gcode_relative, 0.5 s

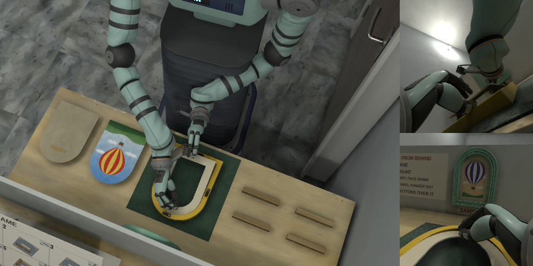R 612 47 31, 45 62 -64, 89 -27 36, 0, tips 12 36 103, 19 43 105, 4 41 104. L 444 47 42, 91 8 -40, -39 -17 -91, 13, tips 13 -26 104, 18 -52 105, 3 -52 105. Base. Camera 992 182 1577, -37 -8 -92, -28 96 3

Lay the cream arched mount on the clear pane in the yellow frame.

T1 G91 G1 X-4.6 Y-4.5 Z5.9 A-0.8 B-1.0 C-0.9 S0.0
T1 M100 (thumb) -0.5 -0.5 0.9
T1 M100 (middle) 0.5 1.0 0.8
T2 G91 G1 X-20.5 Y16.5 Z21.8 A0.0 B0.0 C0.0 S9.2
T2 M100 (index) -1.0 5.1 0.0
T2 M100 (middle) 0.0 5.2 -0.1
